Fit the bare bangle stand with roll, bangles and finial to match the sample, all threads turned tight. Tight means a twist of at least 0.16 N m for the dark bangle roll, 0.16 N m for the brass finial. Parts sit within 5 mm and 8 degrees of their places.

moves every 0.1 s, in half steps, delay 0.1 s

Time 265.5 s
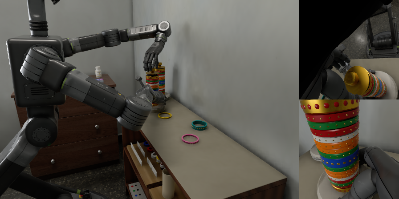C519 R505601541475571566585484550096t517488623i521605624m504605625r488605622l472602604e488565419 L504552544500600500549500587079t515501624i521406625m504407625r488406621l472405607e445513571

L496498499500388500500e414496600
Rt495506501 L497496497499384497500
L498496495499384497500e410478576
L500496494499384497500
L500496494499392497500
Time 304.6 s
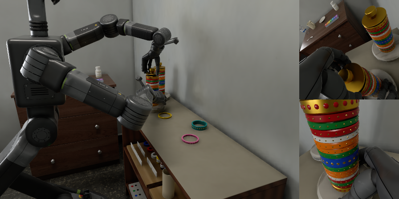C519 R505601541475571565585485550096t517489622i521605624m504605625r488605621l472602604e488565419 L506558544500600500554500416065t515493625i521414625m504411625r488416622l473417611e450497554

L497498501500566500500t502469495i500518499m500513499r500501500l500499498e475470527
L497496501500600500500t501475497i500515499m500512499r500503500l500501500
L497496501500612500500t500480497i500511499m501508499l500502500
Rt494505500 L497494501500616500500t499483498i500509499m501506499e445470567
Rr499488503 L497496501498618499500t499486499i500507500
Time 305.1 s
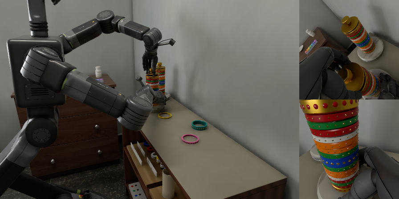C519 R505601541475571566586485550096t517489623i521605624m504605625r488605622l472602604e488565419 L506559544499600500491500400063t516492624i521415625m504413625r488419622l472417609e440490565

L496496499498616499500t499488500i500505500m500504500
L496496499499616497500t499489500i500504500e428506584
Rr499487502 L496496500501618498500
Rt495505501 L496496500500618500500t498488500i500506500
L496496500498610499500t498486499i500507500m500505499e437536568
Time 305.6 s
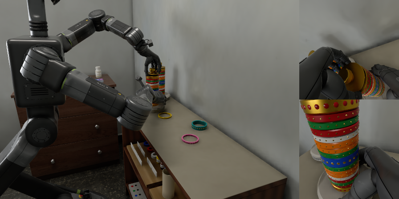C519 R505601541475571565585485550096t517489622i521605624m504605625r487606622l472602604e488565419 L505559543499600500411499454065t516493625i521414625m504412625r488419622l472417609e424493585

L495496502498600499500i500508500m500506499
L497496503499594497500t498485499
L497496503499590497500t498487499
L499496504498588499500
L499496504498586499500
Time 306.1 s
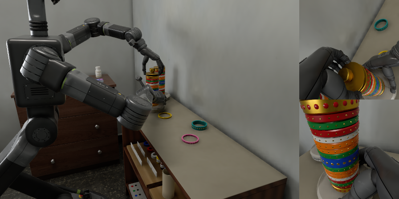C519 R505601541475571565585484550096t517488622i521605624m504605625r487605622l472602604e488565419 L504559543499600501406499535064t516492624i521414625m504411625r488419622l472417609e417503594

L499496504498588499500
L499496504498592499500
L499496504498600499500t498489500
Rr499489502 L499496504497608501500
L499496504497614501500e585526437
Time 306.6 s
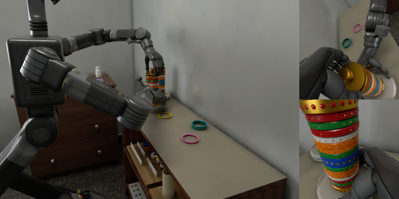C519 R505601541475571565585484550096t517489622i521605624m504605625r487605622l472602604e488565419 L504559544500600501459499591064t516491625i521413625m504411625r488419622l472417609e427516591

L500496504497616501500t498487499i500510500m500508500
L501496503498616499500t498484498i500512499m500509499e595500403
L501496503499614502500
L499496502499586502500
L498496499499542502500t499487499i499509500m501508499
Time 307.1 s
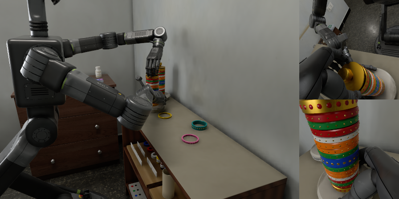C519 R505601541475571565585485550096t517489622i521605624m504605625r487605622l472602604e488565419 L504559545500600500552500585063t515491624i522414625m504411625r488419622l472417609e447517570

Lt499489499i499507500m500506499
Lt499491500m500507499
Li500508500
Rr500489502 Lt500491500
Lt500489499i500509500
Lt500487499i500510500m500508499
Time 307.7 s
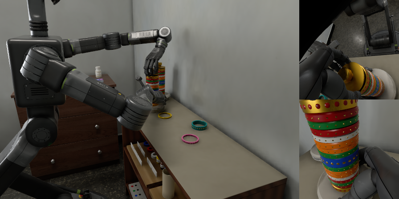C519 R505601541475571565585485550096t517489622i521605624m504605625r488605622l472602604e488565419 L504559545500600500561500579066t515492625i521412625m504410625r488419622l472417609e448517568

hold
hold
Lt500488500i499509500
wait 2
Lt500493500i500505500m500504500
Rr499488502 Lt500499500i500501500m500501500
Lt500501500i500499500m500499500r500499500l500499500
Lt500501500i500499500m500499500r500498500l500498500
Lt500502500i500499500m500498500r500497500l500497500
Lt500503500i500498500m500498500r500497500l500497500
Lt500507500i500494500m500495500r500491500l500492499
Lm500496500r500490500l500491498
Li500498500m500499500
Lm500502500
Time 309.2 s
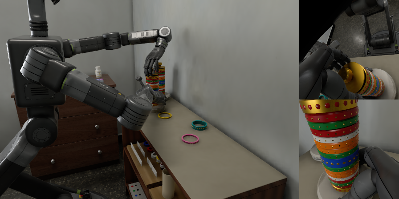C519 R505601541475571565585485550096t517489622i521605624m504605625r487605621l472602604e488565419 L505559545500600500561500580080t515500625i521406626m504404625r488407622l472406607e448517568

L496498499500484500500
L496498499500444500500m500501500e462500556
L496498500500404500500
L496498500500386500500
L496496499498382499500e407492591
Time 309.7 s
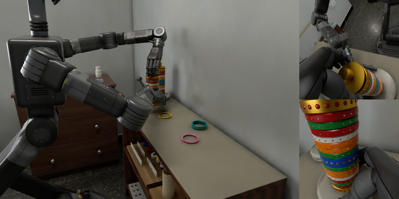C519 R505601541475571565585485550096t517489622i521605624m504605625r487605621l472602604e488565419 L504559545499600501512499599079t515500625i521406626m504406625r488406622l472405607e437518582

L499496497499384497500
L500496496499386497500
Re499502502 L498498495499394497500e432456539
L500496496498402499500
Rr500489503 L500496496498410499500e464434504
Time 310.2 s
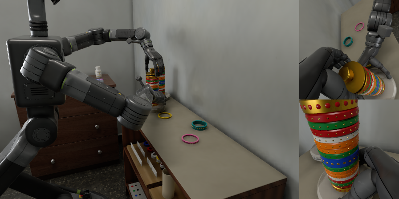C519 R505601541475571565585485550096t517489622i521605624m504605625r487605621l472602604e488565419 L504559544499600501428499569079t515500625i521406626m504406625r488406622l472405607e419509595

L500498496500414500500
L501498496501416498500
L501498496501416498500
L501498496500414500500e520478480
Rr500488502 L501498498500410500500
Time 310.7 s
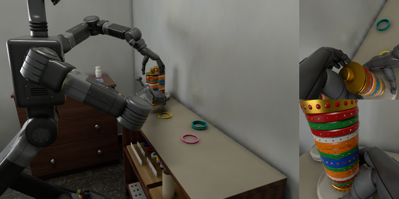C519 R505601541475571565586485549096t517489623i521605624m504605625r488605622l472602604e488565419 L504559544499600500400499504079t515500625i521406626m504406625r488406622l472405607e418496591

L503498499500398500500
L503498499500388500500
L503496499500384500500
L503496499502382501500e575484417
Rr500489501 L500498500502384501500
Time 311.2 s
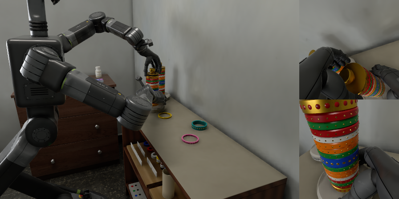C519 R505601541475571566586485549096t517489622i521605624m504605625r488605622l472602604e488565419 L505559544500600499437500422079t515500625i521406626m504406625r488406622l472405607e432492577

L498500499501384503500e567494410
L497500501501384503500
Rr499489502 L498498499501384503500e555518420
L496500499499384502500
L496498499500400500500
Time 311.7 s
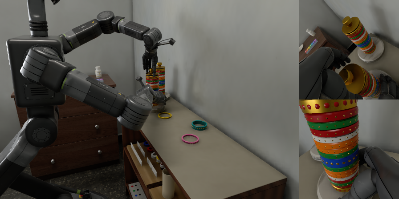C519 R505601541475571565585485550096t517489622i521605624m504605625r488605621l472602604e488565419 L506559544500600500531500405079t515500625i521406626m504406625r488406622l472405607e447494558

L496498500500442500500
hold
hold
hold
Rr499488503 L500498500500500500500
hold
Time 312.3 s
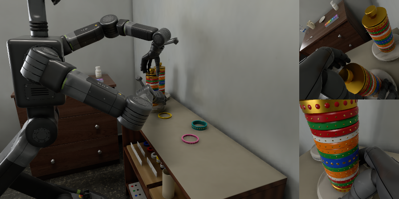C519 R505601541475571565585485550096t517489622i521605624m504605625r488605621l472602604e488565419 L505559544500600500554500416079t515500625i521406626m504406625r488406622l472405607e449498555

L498498499
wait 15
Rt494505500
hold
hold
hold
hold
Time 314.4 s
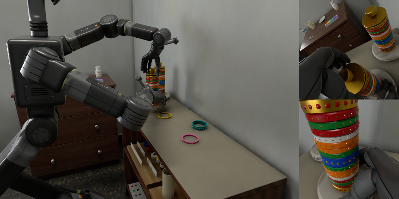C519 R505601541475571565585485550096t517489622i521605624m504605625r487606622l472602604e488565419 L505559544500600500555500416079t515500625i521406626m504406625r488406622l472405607e450498554

hold
Rr500488502
Rt495505501 Lt500498500i500503500m500503500r500502500l500503501
Lt500493500i500504500m500505500r500508500l500505502
Lt500491500i500504500m500505500r500504500l500505501
Rr499488502 Lt500497500i500504500m500505500r500504500l500503500
Lt500502500i500504500m500505500r500503500
Lt500501500i500499500m500500499r500504500l500501500
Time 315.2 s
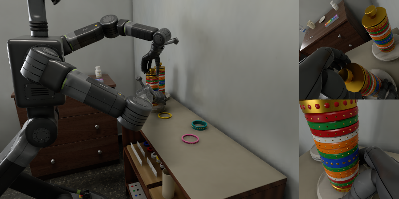C519 R505601541475571566585485550096t517489622i521605624m504605625r488605622l472602604e488565419 L505559544500600500555500416068t515495625i521412625m504413626r488413622l473413609e450498554

Lt501487499i499506500m500503499r500504500l500502500
Lt502472497i499513500m500506499
L498498499500510500500t502465494i499518499m500509499
Rt494505501 L497498501500548500500t501471496i499516499
L497496501500588500500t499475496m501511499r500504499l500503500e466464541
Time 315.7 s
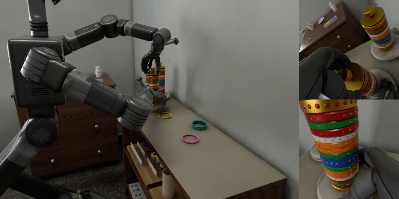C519 R505601541475571566585484550096t517489622i521605624m504605625r488605622l472602604e488565419 L506559544500600500544500410061t517490625i521414626m503414625r488416622l473415609e449497556

L496496499500612500500t498481498i500512500m501508500
L496494499500618500500t498486499i500508500m501506500r500503500e447464564
L496494499500618500500t497489499i500506500m501504500r500501500
L496496500500616500500t497491500i499504500m501503500
L494496500498618499500m501504500e431502583
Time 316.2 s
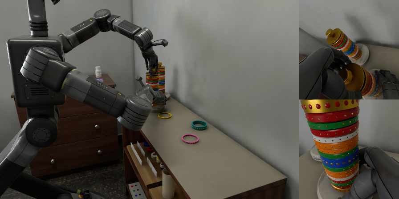C519 R505601541475571566585485550096t517489623i521605624m504605625r487605622l472602604e488565419 L506559544499600500451500413063t516493624i522414626m504415625r487418622l473418609e436490572

Rr499489502 L494496500498616499500
L494496500498618499500t497486499i499505499
L494498500499614497500t497483498i499508499m500505499e433534571
Rt495506501 L495496502499606497500t497482499i499509500m500506499
L497496503499596497500t497485499
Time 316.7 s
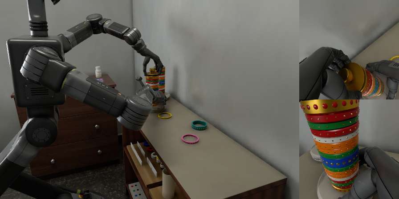C519 R505601541475571565585485550096t517489623i521605624m504605625r487605622l472602604e488565419 L505559543499600500400499490063t516491625i522413625m504414625r487417622l473418609e420496590

L497496503499592497500t496490499i499506500m501505499
L497496503499588497500r501501500
L498496506499588497500t496490499
L498496506498588499500
L498496506498592499500t496491500
